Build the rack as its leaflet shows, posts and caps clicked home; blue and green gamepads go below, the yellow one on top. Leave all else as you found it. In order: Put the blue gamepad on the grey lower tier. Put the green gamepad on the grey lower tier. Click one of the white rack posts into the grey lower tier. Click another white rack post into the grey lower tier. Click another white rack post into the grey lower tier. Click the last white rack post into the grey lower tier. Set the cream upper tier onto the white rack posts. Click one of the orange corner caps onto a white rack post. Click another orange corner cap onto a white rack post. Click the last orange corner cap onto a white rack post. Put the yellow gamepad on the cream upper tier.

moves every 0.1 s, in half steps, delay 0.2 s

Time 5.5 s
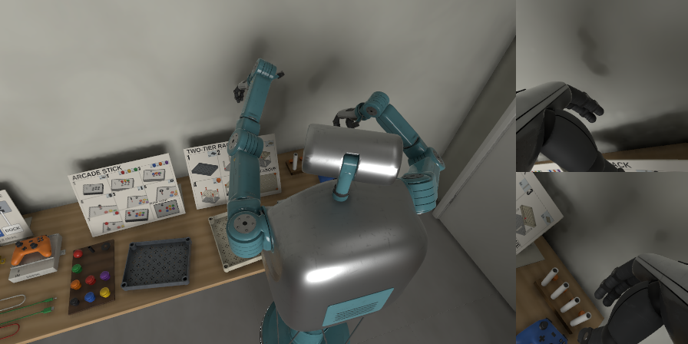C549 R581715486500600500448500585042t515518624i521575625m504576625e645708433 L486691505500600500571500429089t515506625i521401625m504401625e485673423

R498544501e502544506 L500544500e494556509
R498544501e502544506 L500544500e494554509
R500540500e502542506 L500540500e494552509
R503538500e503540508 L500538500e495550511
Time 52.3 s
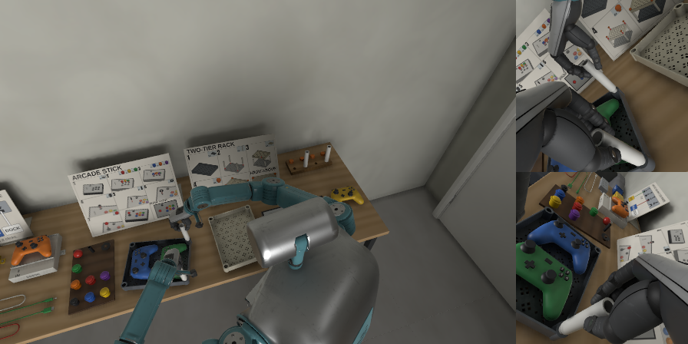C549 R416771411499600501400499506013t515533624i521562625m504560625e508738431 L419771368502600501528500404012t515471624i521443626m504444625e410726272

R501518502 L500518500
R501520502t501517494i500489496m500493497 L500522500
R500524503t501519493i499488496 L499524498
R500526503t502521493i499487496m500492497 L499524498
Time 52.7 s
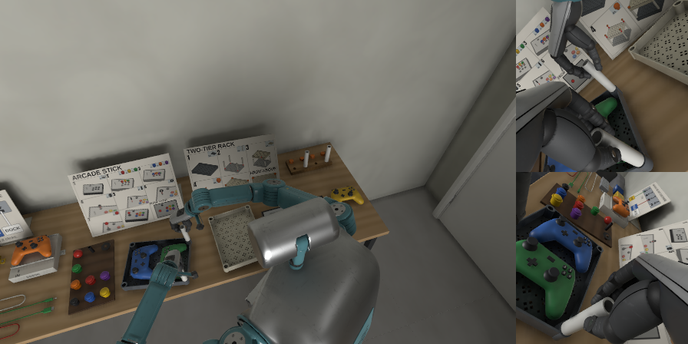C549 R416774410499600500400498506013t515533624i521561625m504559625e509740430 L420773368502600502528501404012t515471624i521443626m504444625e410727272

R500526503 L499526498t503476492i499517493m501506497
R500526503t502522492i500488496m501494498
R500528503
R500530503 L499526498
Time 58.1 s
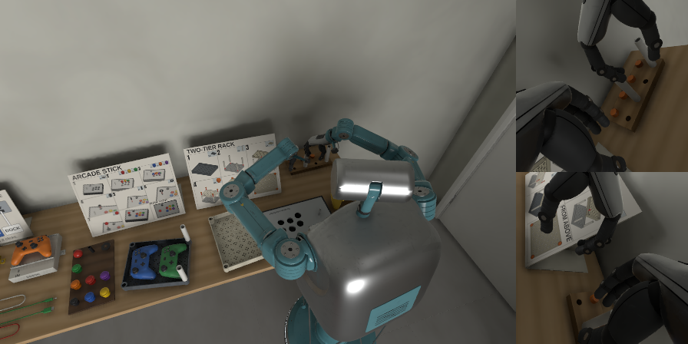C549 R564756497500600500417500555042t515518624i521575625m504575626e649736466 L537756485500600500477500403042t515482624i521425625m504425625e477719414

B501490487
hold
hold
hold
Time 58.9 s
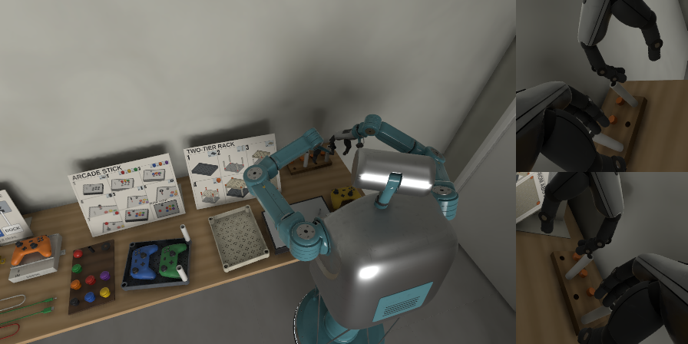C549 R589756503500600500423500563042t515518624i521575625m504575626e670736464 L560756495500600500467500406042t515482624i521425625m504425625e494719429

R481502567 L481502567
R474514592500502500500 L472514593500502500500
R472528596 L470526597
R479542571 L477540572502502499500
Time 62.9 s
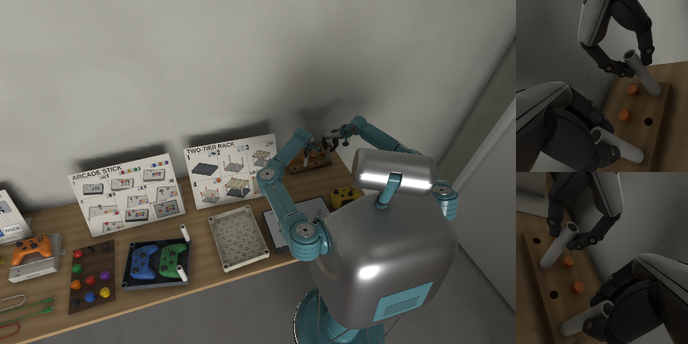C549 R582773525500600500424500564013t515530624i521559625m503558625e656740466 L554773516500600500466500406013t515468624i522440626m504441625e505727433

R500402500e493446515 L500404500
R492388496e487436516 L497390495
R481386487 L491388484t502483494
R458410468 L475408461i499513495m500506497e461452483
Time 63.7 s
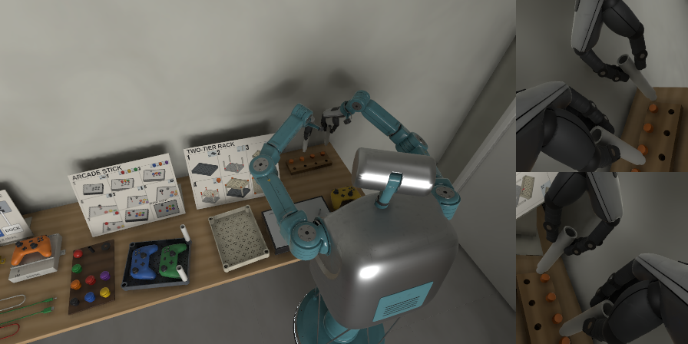C549 R574738518500600500423500564013t516530624i521559625m503558625e649721471 L549738509499600500466500406012t515468624i522440626m504442625e497709431

R438498453t501517495i499489496m501493497 L458502437
R462498470t500515495i500490496m501494497 L474502460
R484500487t500513497i500491497m501494498
Rt500513496 L498502497
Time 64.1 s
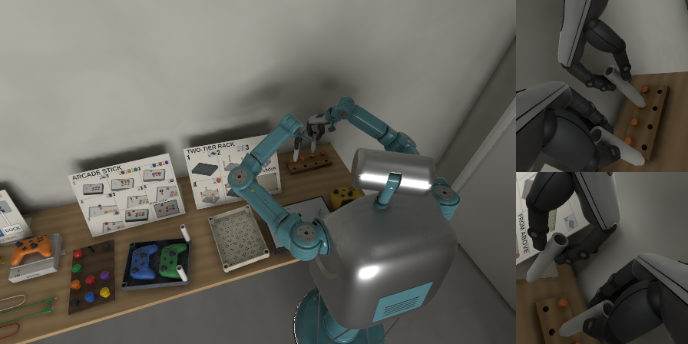C549 R557737506500600500422500563013t515530624i521559625m504558625e637721471 L537736492500600500467500406012t515468624i521440626m504442625e480711420

Ri499492497
hold
B500505505
B500517517
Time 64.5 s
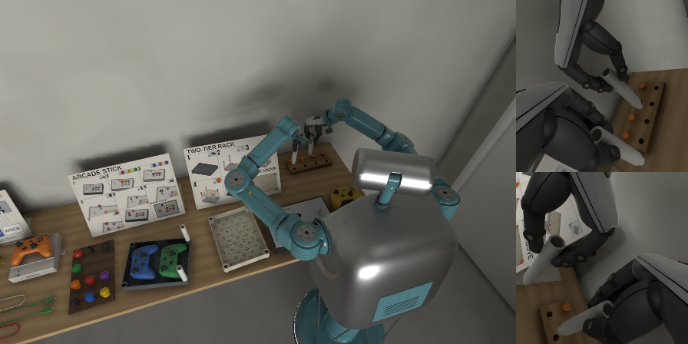C549 R555737504500600500422500563013t515530624i521558625m504558626e636721471 L536736489500600500467500406012t515468624i521440626m504442625e478711418

B500532533
B500544546
B500548551
B500544547
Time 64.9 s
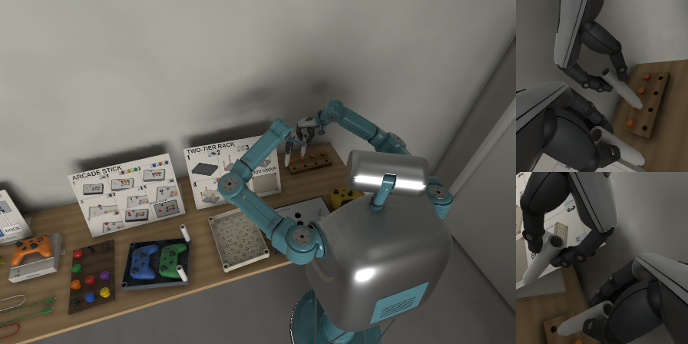C549 R536737499499600500418500557013t515530624i521558625m504558626e614721471 L518736482499600499474499403012t515468624i521440626m504442625e462711404

L504500499 B500534536
B500518519
B501509510
B504515518
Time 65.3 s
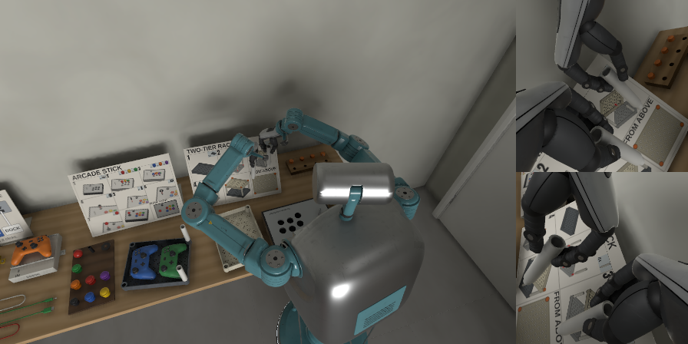C549 R502737485500600500412500547013t515530624i521558625m504558626e589721468 L486737467500600500486500401012t515468624i520440626m504442625e444711386

B507530534
B509543547
B510548551
B509545546
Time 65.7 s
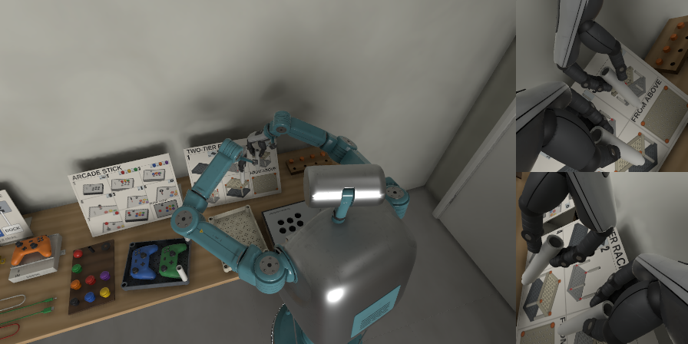C549 R482737477500600500408500540013t515530624i521558625m504558626e564721465 L468737457500600499494499400012t515468624i521440626m504442625e428711369

B507534535
B504518519
B503508511
B507514518
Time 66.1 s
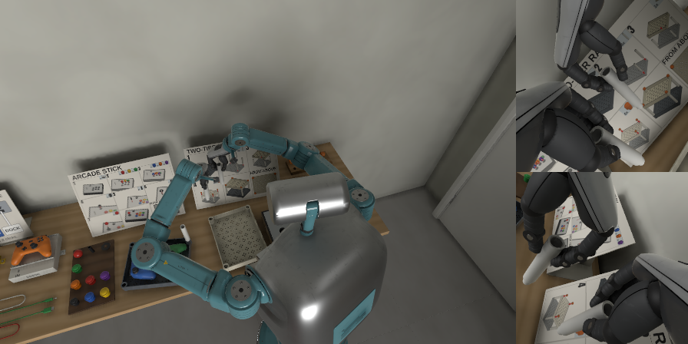C549 R448737458500600500404500528013t515530624i521558625m504558626e536721460 L436737437500600500507500400012t515468624i520440626m504442625e412711349

B513528533
B517541546
Rt501514496 B519546551
B518542546
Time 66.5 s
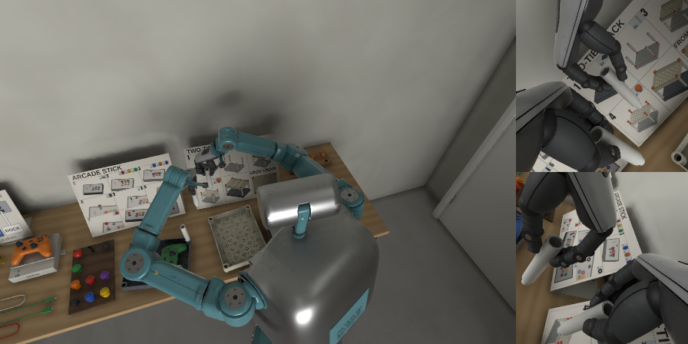C549 R437736452499600500403499522013t515530624i521558625m504558626e523721458 L426736430499600499512499401012t515468624i520440626m504442625e405711341

B514531535
B507516519
B504508510
B510513517
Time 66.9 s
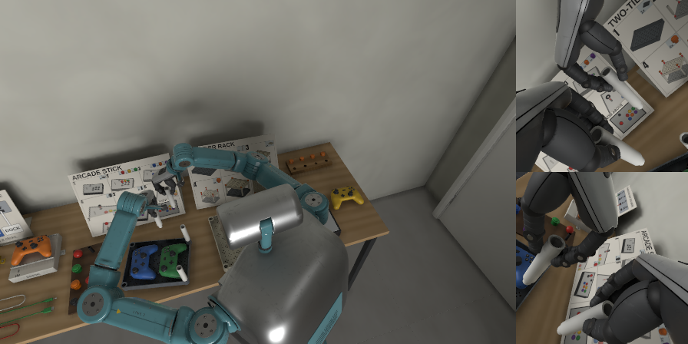C549 R402737430500600500400500508013t515530624i521558625m504558626e489721448 L395737406500600500526500403012t515468624i520440626m504442625e388711316

Lt501481493i500515494m500505498 B519525534
B525536547
B527541552
B526538547
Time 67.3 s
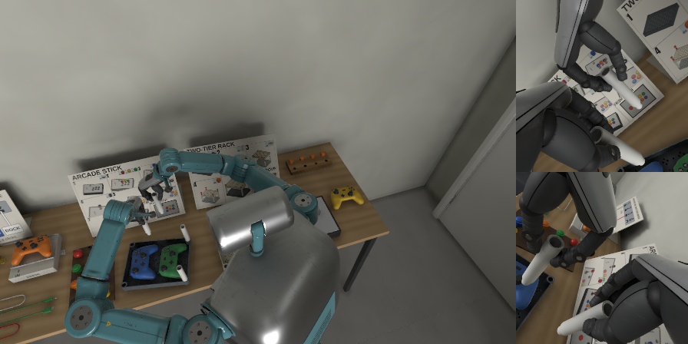C549 R385737417500600500400500500013t515530624i521558625m504558626e464721440 L379737394500600499534499406012t514468624i521440626m504442625e377711299

B520528536
Rt502514496m500493496 Lt504481494i498513495 B510514519
hold
hold
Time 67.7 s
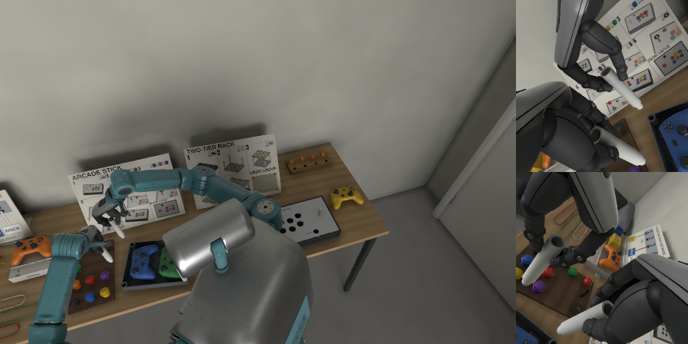C549 R357737393500600500401500487013t515530624i521558625m504558626e437721429 L354737369501600500546500411012t513468624i522441625m503442625e367712279

hold
Rt500514496i500493498m500495498
hold
hold
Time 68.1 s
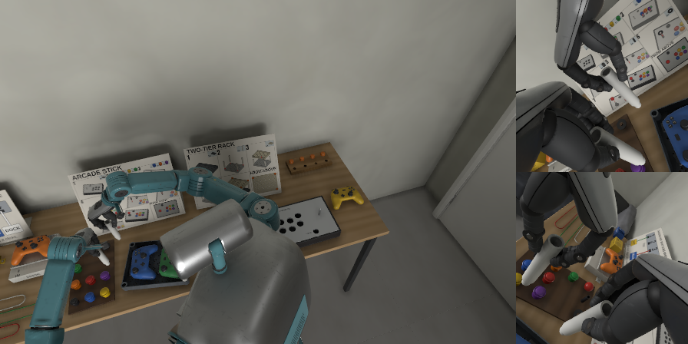C549 R358736394500600500401500487013t517530624i521558625m504557625e438721430 L356736370500600499546499411012t514468624i521440625m503442625e368711279

hold
hold
R495528518 L506528488502498499500
R492558537499498498500 L516558474505498497500
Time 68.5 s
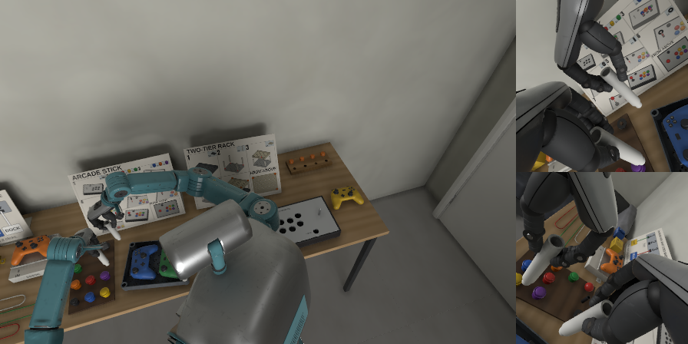C549 R358737394500600500401500487013t516530624i522559625m503557625e438721430 L355737370500600499546499411012t514468624i521440625m503442625e368711279

R490586551500496497500 L519586465507498495500
R489594554500496497500 L518596463507496495500
R494586536 L514588475
R498566514 L508566490
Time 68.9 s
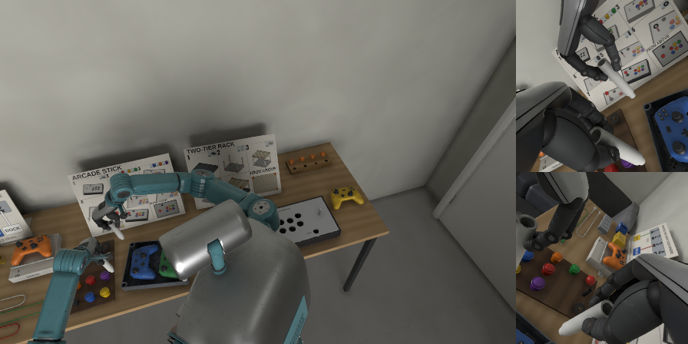C549 R356750402501600500401501485013t516530624i522559625m503557625e442729433 L358750364502600503547502412012t514468624i521440625m503442625e369721269

R500538503t499513496i499492497 L503536498
hold
hold
hold
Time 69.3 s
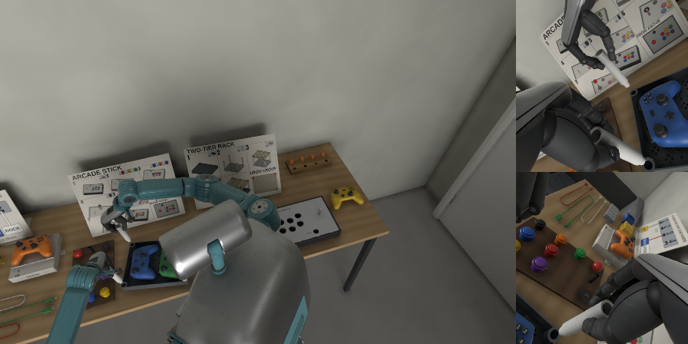C549 R355761405502600500401502485013t516530624i522558625m503557625e443734433 L360762362503600504548502412012t514468624i521440625m503442625e370726267

Lt505481494i499514495m501505498
hold
R501500502 L500498503
hold
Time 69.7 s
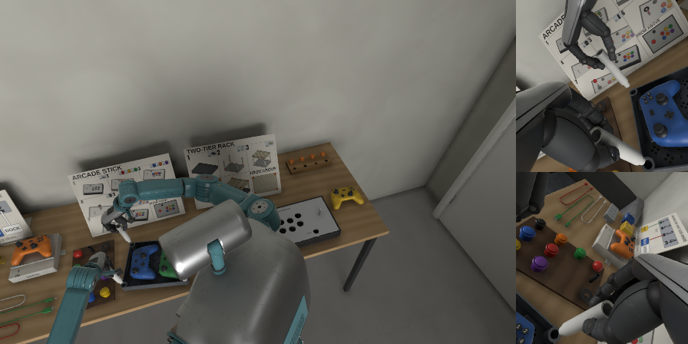C549 R355762405502600500401502485013t516530624i522558625m503557625e443734433 L360762362503600504548502412012t514468624i521440625m504442625e370726267

hold
L500500500
hold
R500502500 L500504500
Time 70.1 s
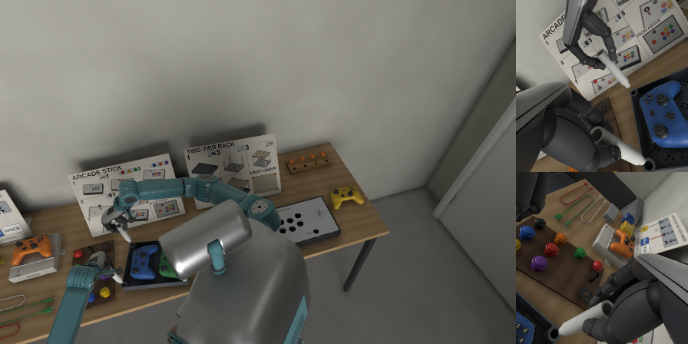C549 R356762405502600500401502485013t516530624i522558625m503557625e444734433 L360761362503600504548502412012t516468624i520440626m504442625e369726267

R502520499 L500522500
R502538499 L500540497t502481494i500515494e503512493
R500538500 L500538497
R499526498498500501500 L502526499
R500516500 L500518500
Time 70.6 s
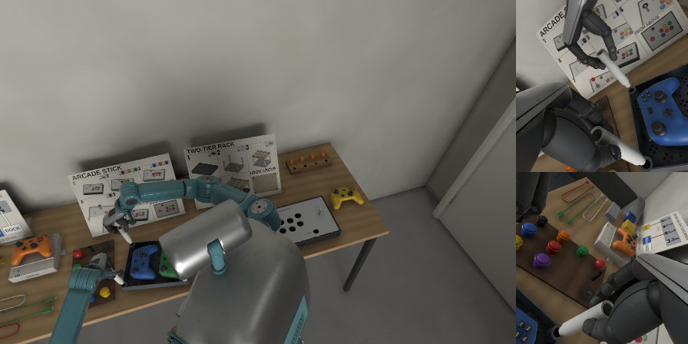C549 R356766405502600500401502485013t516530624i522558625m503557625e444736433 L360766362503600504548502412012t516468624i521440626m504442625e370728266

R500514500 L500516500
R500510500 L500510500
L500504500
hold
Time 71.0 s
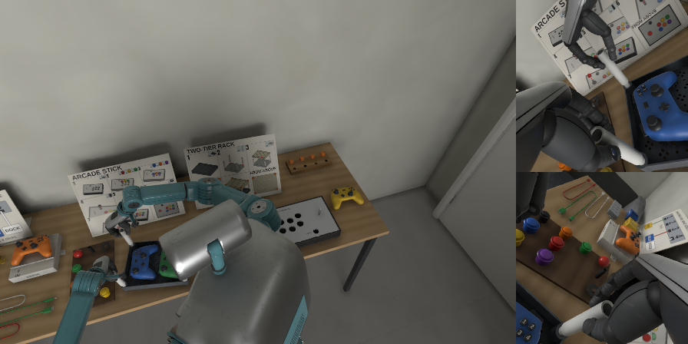C549 R356770405501600499401501485013t516530624i522558625m503557625e445739433 L360770362503600504548502412012t515469624i522441625m504442625e370730266

hold
R500506500t499515496i499492497m501494497 L500508500t502479493i498516494
R500520500 L500520500t502478492
R500526500 L501526502t503478492
R500520500 L501520502
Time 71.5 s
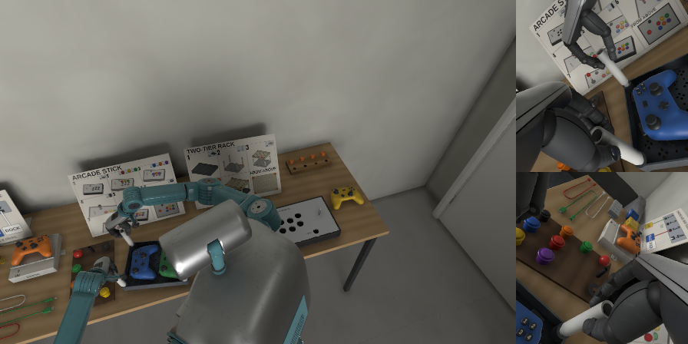C549 R356771405501600499401501485013t515530624i522558625m504557625e445739433 L360771362503600504548502412012t515469624i522441625m504442625e370730266

R502518499t501517495i499491497m501493497 L500522500
R500522500t501519494i499490496 L499524498
R501526502t501521493i499489496m500492497 L499524498497500500500
R500528503t502522492i499488495m500491496 L499526498t502478492i499515494m500507497
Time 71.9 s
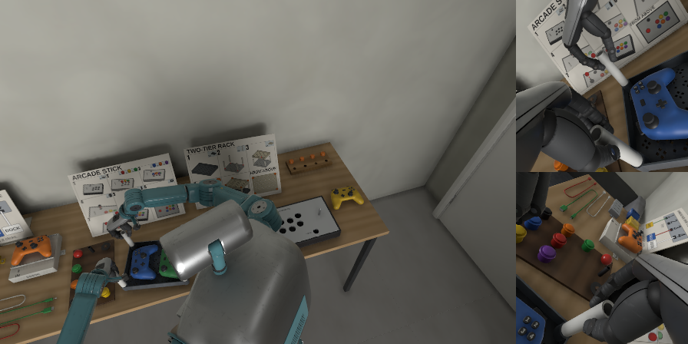C549 R356774405500600499401500485012t515530624i521558625m504557625e446741432 L360774362502600505548503412012t515468624i521440625m504442625e371732266

hold
R500528503499500496500i499487495m501493497 L499528498
R501530502
L499528498
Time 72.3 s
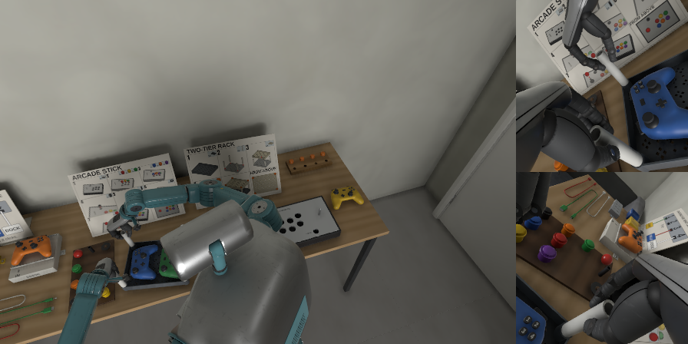C549 R356774405500600499401500485012t515530624i521557625m504557625e446741432 L360774362502600505548503412011t514468624i521441625m503442624e371732266

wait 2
R500518503t501511497i499494498m500496499 L498516497t501489497i500507498m501503499
R500508503t500499500i500499500m500499500 L498506497t500500501i500501500m500501500
R500506500i500501500m500501500 L497504500t500501500i500499500m500499500
Rt500499500i500502500m500502500 Lt500501500i500498500m500498500
Rt500499500i500502500m500503500 Lt500501499i500498500m500497500
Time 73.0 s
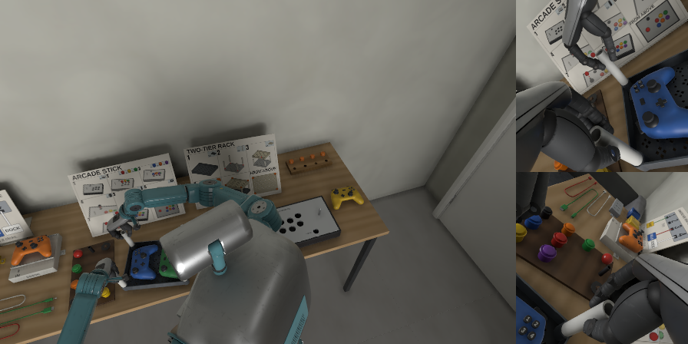C549 R356774405501600499401501485014t515528624i522558625m504557625e446741432 L360774362503600504548502412014t515470625i521440626m503442625e371732266

R500498500t500498500i500503500m500503500 L500498500t500502499i500497500m500497500
R500472500t500492500i500512500m500512500 L500482500t500508500i500491500m500490501
R500444500501500502500t500489500i500514500m500515500 L501462502501502502500t500512501i500487500m500486501
R504424502501498502500t500493500 L503446500502502503500t501508501i500490500
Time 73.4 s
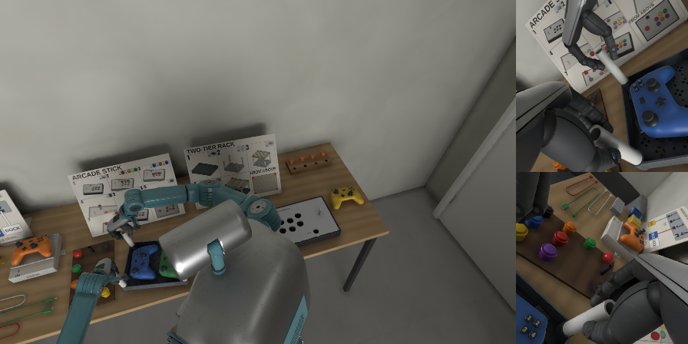C549 R356774405502600499401502485020t515526624i522561625m504561625e445740433 L360774362503600503548502412020t514472624i521436626m503439625e370731266

R511422509501492502500i499506500 L506440501500502503500
R532446531501474502500 L521442505495506503500m501498500
R554478555500456500500 L541452510491514504500
R567496568499448498500 L563472517494522502500
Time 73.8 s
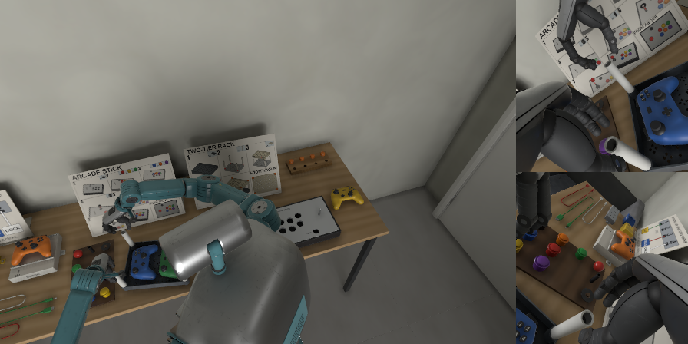C549 R358759406500600500402500480042t514518624i521575625m504575625e446734436 L361762362501600504547503412041t515482625i521425626m503426626e369726267

R568500569499444498500 L579490518497528500500m500499500e496488522
R567500568500444500500 L585498516500530500500
R568498569500444500500 L588498517500530500500
R571500570499444498500 L589500518499530498500
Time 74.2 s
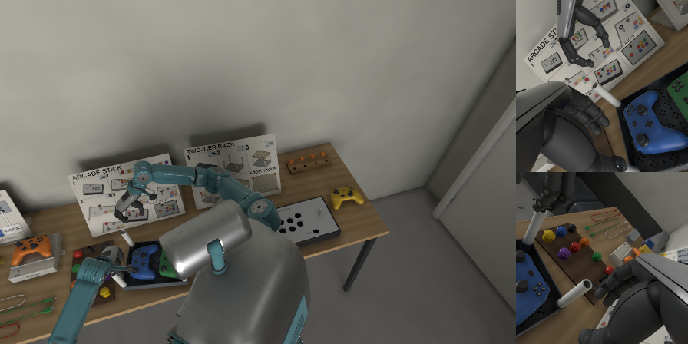C549 R371757420500600500416500445042t514518624i521575625m504575625e457734445 L375757365499600500531500405042t515482625i521425626m504425626e368723272

R570500568499444498500 L586500518499530498500
R567500568499446498500 L579498515500530500500
R563498565499448498500 L574498514500526500500
R551500552500458497500 L557500511500520500500
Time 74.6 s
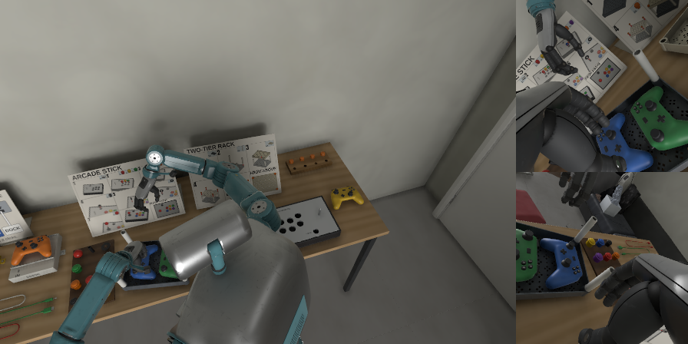C549 R384756433500600500441500419042t514518624i521575625m504575625e462733449 L391757369499600500512500401042t515482625i521425626m504424626e368723278

R537500535502470499500 L539500507499514498500
R520502518500484500500 L520500503
L507500503502502499500
R501502502500500497500
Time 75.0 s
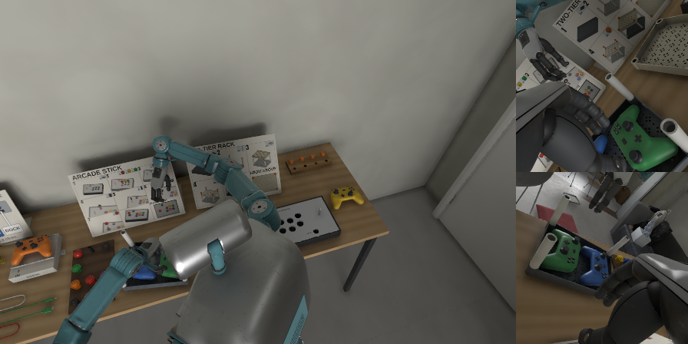C549 R395756444500600500468500405042t514518624i521575625m504575625e463730450 L404756371499600500496500400042t515482625i521425626m504424626e368724284

hold
B499500499
B494499491
B484499477
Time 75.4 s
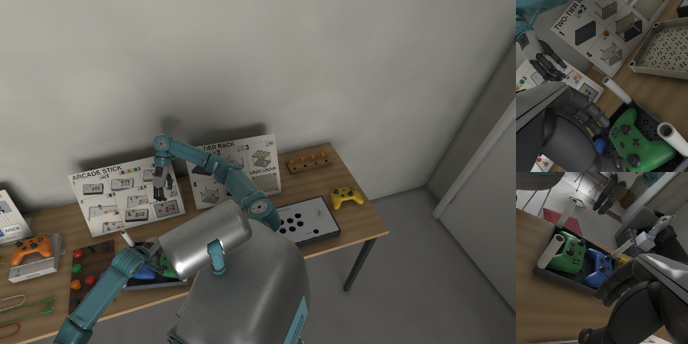C549 R396756445500600500470500405042t514518624i521575625m504575625e463730451 L405756371499600500496500400042t515482625i521425626m504424626e368724285

B473499461
B464500447
B458500438
B455500434
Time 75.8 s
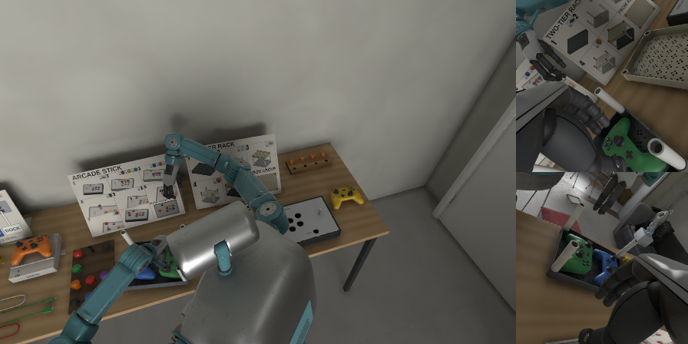C549 R410756448501600500464500407042t514518624i521575625m504575625e478730449 L414757374500600500489500401042t515482625i521425626m504424626e372724290

B455500435
B459500440
B465500448
B474500461
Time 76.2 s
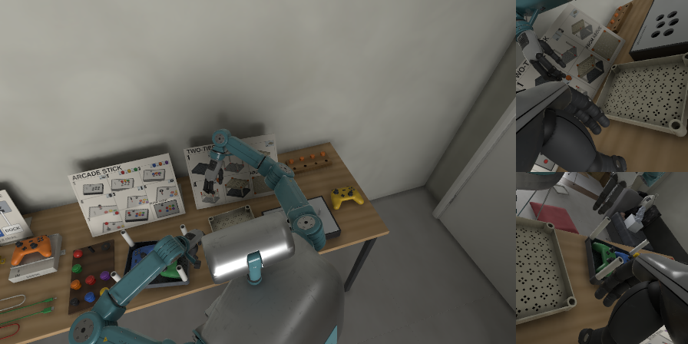C549 R454756452500600500446500416042t514518624i521575625m504575625e520730440 L443756378500600500470500405042t515482625i521425626m504424626e385724305

B485499477
B495500492
hold
hold
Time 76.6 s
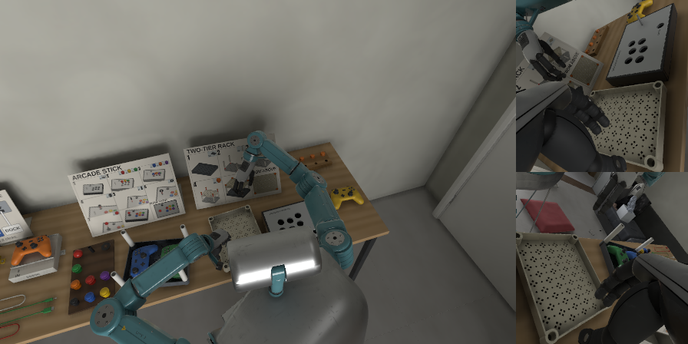C549 R481756449500600500436500423042t514518624i521575625m504575625e545730429 L461756378499600501458500409042t515482625i521425626m504424626e394724312

hold
hold
hold
hold
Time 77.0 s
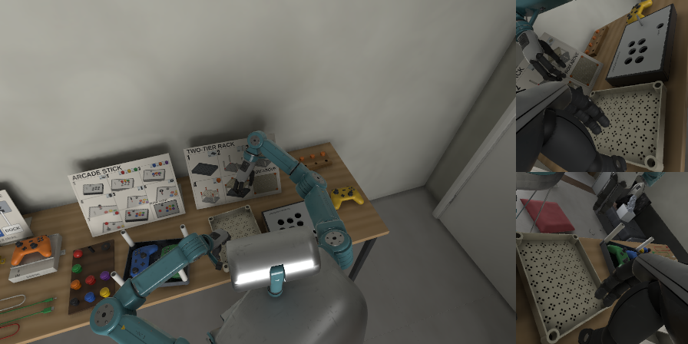C549 R481756449500600500436500423042t514518624i521575625m504575625e545730429 L460756378500600501458500409042t515482625i521425626m504424626e394724312

R500524500 L500524500
R500550500 L498550501
R498578501 L497576502
R498590501 L497590502
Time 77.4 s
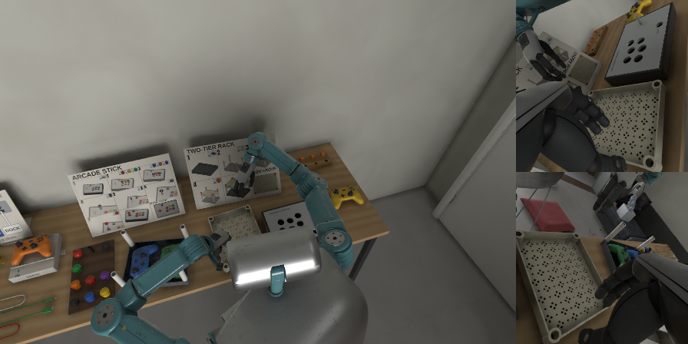C549 R481759449501600500436500423042t514518624i521575625m504575625e545731429 L460760378500600501458500409042t515482625i521425626m504424626e394725312

R498594501 L498594501
R498586501501500502500 L498586501
R500570500 L498568501500500500500
R502548499 L500550500
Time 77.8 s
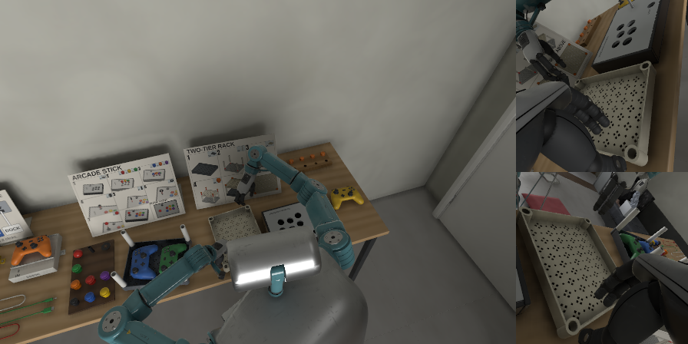C549 R480778450500600500436500423042t514518624i521575625m504575625e546739427 L460778379500600500458500409042t515482625i521425626m504424626e395736309

R500526500 L502526499
L499508498
hold
L500500500
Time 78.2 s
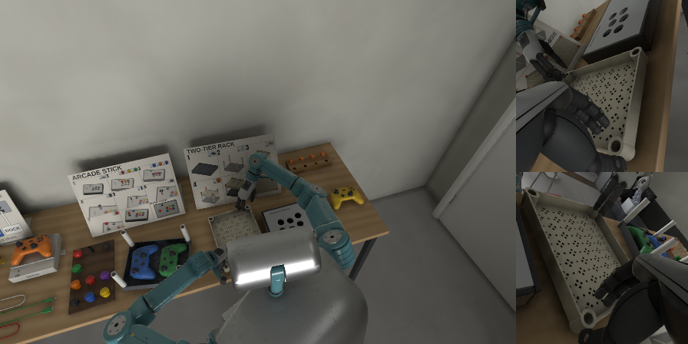C549 R480787450500600500436500423042t514518624i521575625m504575625e546743425 L460787379500600500458500409042t515482625i521425626m504424626e396742307

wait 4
R498500501
hold
hold
hold
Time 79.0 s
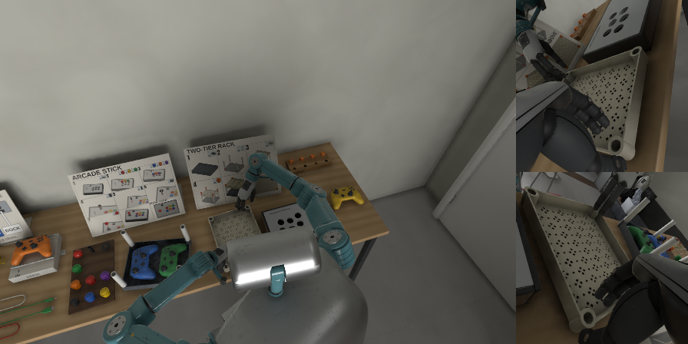C549 R480787450500600500436500423042t514518624i521575625m504575625e546743425 L460787379500600500458500409042t515482625i521425626m504424626e396742307

R500516500t501505500i500496500m500496500 L500516500t500494500i500506500m500506500
R500530500500498500500 L500530500499498498500e502508496
R500536500i500496500m500496500 L500536500t500494500i500506500m500506500
R500530500t500503500i500496500m500496500 L500530500500500500500t500495500i500506500m500506500
R500518500m500496500 L500518500t500495500i500506500m500506500
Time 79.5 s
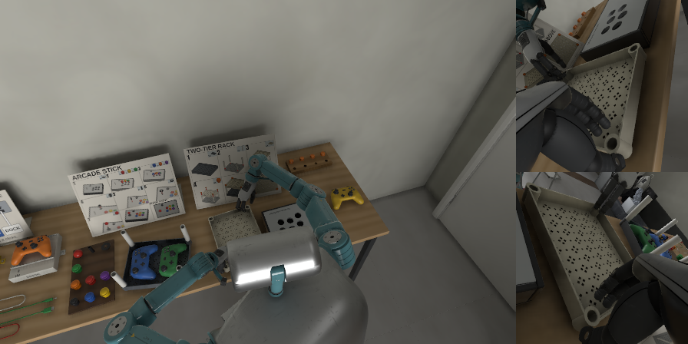C549 R480790450500600500436500423036t515521624i521572625m504572625e545744425 L460790379500600500458500409034t515478625i521429626m504429626e397743306

R500506500t500503500i500496500m500496500 L500506500t500495500i500506500m500506500
Ri500496500m500496500 Lt500495500i500506500m500506500
Rt500503500m500496500 Lt500500499i500501500m500506500
Rt500503500i500496500m500496500 Lm500503499
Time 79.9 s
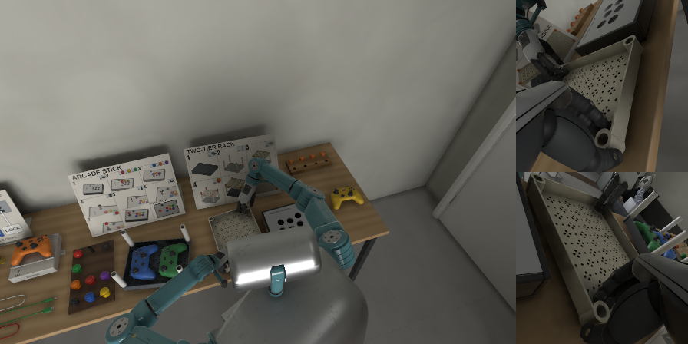C549 R480794450500600500437500423028t515525624i521567625m504567625e544746424 L460794379500600500458500409020t515472625i521436626m504437626e397745306

Rm500496500 Lt501488497i500508497m500503498
Rt500503500i500499500m500496500 Lt501479494i499513495m500504497
Rt500503500i500502500m500501500 Lt502479494i499514495m500505497
Rt500504499i500497499m500499499 Li499513496m500506497
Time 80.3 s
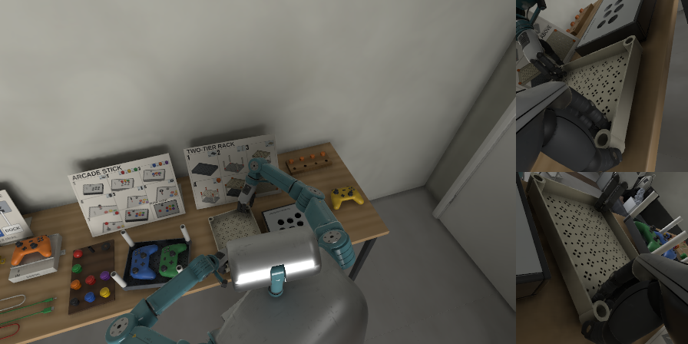C549 R480794450500600500437500423021t515527624i521564625m504563625e544746424 L460794379500600500458500409017t515471624i521438625m504439625e397745306

Rt501513496i500491497m500495498
Rt502521493i500485495m501491497 Lt502480494i499513496
R500496500t502523492i499484495m501491497 L500496500i499514496
R500482500t501520494i499487496 L500480500t502479493i499514495m501507497
R500462500t501516495i499489497m500494498 L500462500i499515495
R500440500t501519494i500488496m500493497 L500442500t503478493
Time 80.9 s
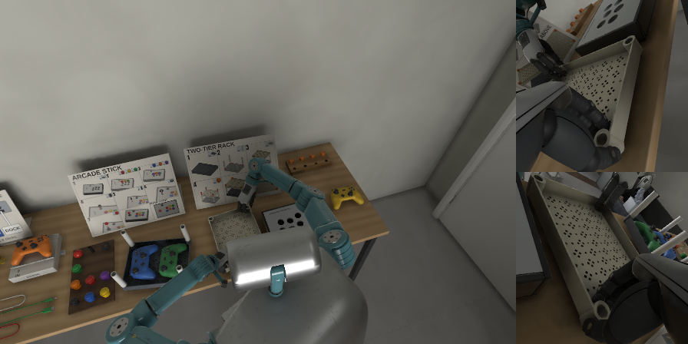C549 R480794450500600500436500423017t516530624i521562624m504561625e544746424 L460794379500600500458500409016t515470624i521438626m504439625e397745306

R500422500t501517495i500489497m500494498e506466515 L498424501i499515494
R500406500t501519494i499487496m500493497 L498406501t503476492i499516494m500508497
R500396500t501522492i499486495m501492497 L500396500t503474490i499518493m500509497
R499392498i499485494 L500392500
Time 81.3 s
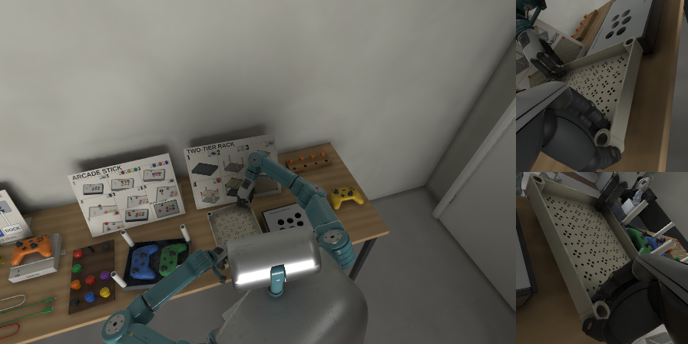C549 R480782450500600500436500423017t516530624i522562625m504561625e546741426 L460783379500600500458500409016t515470624i521438626m504439625e396739307

R497396495499502498500t502523492 L495394496500502500500
R492412479499510498500 L469410487500510500500
R490434458500520500500 L439434477500520500500
R487462436500530500500 L411464467497530500500
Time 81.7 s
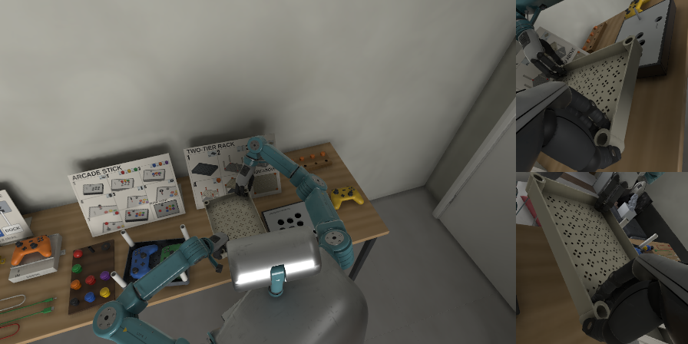C549 R480760450500600500436500423016t516530624i522562625m504561625e545732429 L459760378500600500458500409015t515469624i522439626m504439625e394727311

R482484419498538501500e548522498 L393486463497538500500
R478498410498540501500 L384498464500542500500
R476500404498542501500 L384500464500544500500
R473500399498542501500 L387502467500542500500e493500456
